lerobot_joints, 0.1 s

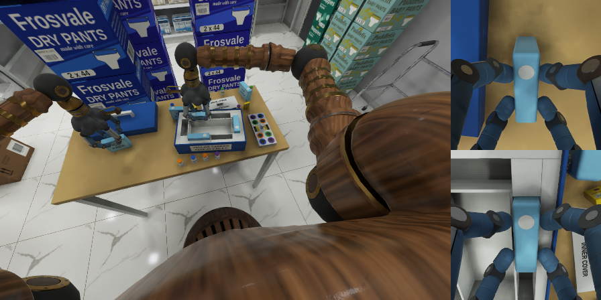R joints 36 85 -90 105 85 -91 132, 654 -95 99, 0 -1 -100, 46 -89 1, 51, tips 0 -36 178, 36 0 178, 1 35 178, -35 0 178. L joints 59 83 -91 104 82 -91 92, 670 331 78, 0 0 -100, -70 -72 0, 44, tips 0 32 178, 31 0 179, 0 -31 179, -32 1 178. Torso joints 243. Base. Camera 100 -23 670, 47 -18 -87, -36 -93 0
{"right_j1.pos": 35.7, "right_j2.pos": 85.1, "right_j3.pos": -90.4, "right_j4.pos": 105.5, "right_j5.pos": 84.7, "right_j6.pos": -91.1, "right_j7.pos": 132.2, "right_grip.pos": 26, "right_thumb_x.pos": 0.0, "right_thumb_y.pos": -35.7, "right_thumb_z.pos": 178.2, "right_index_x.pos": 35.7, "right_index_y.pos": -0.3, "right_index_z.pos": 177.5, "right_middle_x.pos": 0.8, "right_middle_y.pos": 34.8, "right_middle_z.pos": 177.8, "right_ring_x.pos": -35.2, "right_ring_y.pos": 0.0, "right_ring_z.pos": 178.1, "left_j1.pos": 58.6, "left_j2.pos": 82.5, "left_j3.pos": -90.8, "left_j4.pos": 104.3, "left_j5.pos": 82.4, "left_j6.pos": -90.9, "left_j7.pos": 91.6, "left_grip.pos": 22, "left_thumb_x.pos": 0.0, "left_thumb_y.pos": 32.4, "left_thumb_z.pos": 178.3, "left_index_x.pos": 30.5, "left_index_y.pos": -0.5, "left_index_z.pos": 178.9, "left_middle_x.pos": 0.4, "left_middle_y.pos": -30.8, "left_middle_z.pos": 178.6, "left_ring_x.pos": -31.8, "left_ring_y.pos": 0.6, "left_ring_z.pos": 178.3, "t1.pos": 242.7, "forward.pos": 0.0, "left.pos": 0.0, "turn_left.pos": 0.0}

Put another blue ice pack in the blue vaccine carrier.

{"right_j1.pos": 35.8, "right_j2.pos": 86.3, "right_j3.pos": -90.3, "right_j4.pos": 105.7, "right_j5.pos": 85.9, "right_j6.pos": -90.8, "right_j7.pos": 132.3, "right_grip.pos": 27, "right_thumb_x.pos": 0.0, "right_thumb_y.pos": -35.4, "right_thumb_z.pos": 177.6, "right_index_x.pos": 37.4, "right_index_y.pos": -0.2, "right_index_z.pos": 178.5, "right_middle_x.pos": 0.8, "right_middle_y.pos": 35.8, "right_middle_z.pos": 178.8, "right_ring_x.pos": -35.0, "right_ring_y.pos": 0.0, "right_ring_z.pos": 178.1, "left_j1.pos": 58.5, "left_j2.pos": 83.2, "left_j3.pos": -89.9, "left_j4.pos": 104.5, "left_j5.pos": 83.3, "left_j6.pos": -91.6, "left_j7.pos": 91.7, "left_grip.pos": 15, "left_thumb_x.pos": 0.0, "left_thumb_y.pos": 26.3, "left_thumb_z.pos": 175.9, "left_index_x.pos": 20.0, "left_index_y.pos": 0.6, "left_index_z.pos": 174.3, "left_middle_x.pos": 0.3, "left_middle_y.pos": -21.3, "left_middle_z.pos": 174.6, "left_ring_x.pos": -21.7, "left_ring_y.pos": 0.1, "left_ring_z.pos": 174.0, "t1.pos": 241.9, "forward.pos": 0.0, "left.pos": 0.0, "turn_left.pos": 0.0}
